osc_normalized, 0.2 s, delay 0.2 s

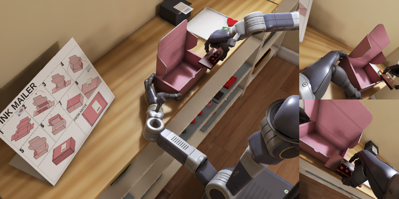R 472 -168 895, 0 0 -100, 100 -1 0, 36, tips 15 13 124, 15 82 125, 6 45 62, -10 43 56, -22 41 51. L 548 65 851, -4 -97 -22, -100 6 -6, 96, tips 15 23 118, 21 -114 120, 4 -112 122, -12 -110 120, -29 -106 101. Base. Camera 87 763 1816, 38 -49 -79, -78 -63 1

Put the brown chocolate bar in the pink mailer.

[0.048, 0.283, 0.000, 0.000, 0.000, 0.000, 0.56, 0.000, 0.000, 0.000, 0.000, 0.000, 0.000, 0.000, 0.000, 0.000, 0.000, 0.000, 0.000, 0.000, 0.000, 0.000, 0.000, 0.002, 0.000, 0.000, 0.000, 0.000, -1.00, 0.000, 0.000, 0.000, 0.000, 0.000, 0.000, 0.000, 0.000, 0.000, 0.000, 0.000, 0.000, 0.000, 0.000, 0.000, 0.000, 0.000, 0.000]
